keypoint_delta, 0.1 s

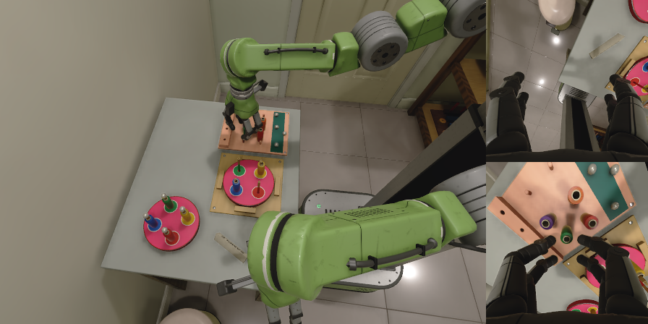R -6 630 496, 0 100 0, 69 0 -72, 32, tips 18 -24 146, 18 24 146, -18 24 146, -18 -24 146. L 49 532 57, 1 100 0, -26 0 96, 126, tips 18 74 147, 18 -74 147, -18 -74 147, -18 74 147. Base. Camera 696, -1 86 51, 100 1 0

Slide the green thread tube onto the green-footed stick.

R501515500496500503502500497t500500500i500501500m500500500r500500500 L500500500 B500500500
